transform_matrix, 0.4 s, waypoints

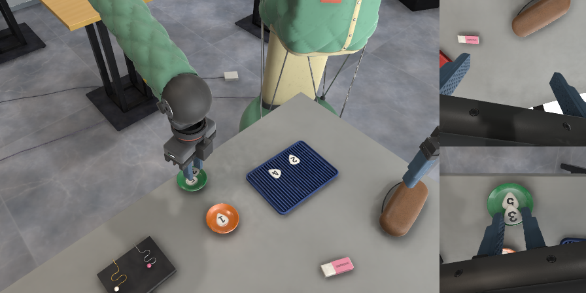R 704 -516 52, 0 0 -100, -75 66 0, 25. L 890 -125 238, 0 0 -100, 0 100 0, 110. Camera 1151 -514 670, -63 8 -77, 11 99 1
right matrix: -0.663 -0.748 0.000 0.704 -0.748 0.663 0.005 -0.516 -0.003 0.003 -1.000 0.052; gripper: 0.025
left matrix: -1.000 0.000 -0.001 0.890 0.000 1.000 0.003 -0.125 0.001 0.003 -1.000 0.238; gripper: 0.110

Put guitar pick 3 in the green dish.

right matrix: -0.664 -0.748 0.000 0.704 -0.748 0.664 0.000 -0.521 0.000 0.000 -1.000 0.045; gripper: 0.000
left matrix: -1.000 0.001 -0.002 0.890 0.001 1.000 0.003 -0.125 0.002 0.003 -1.000 0.238
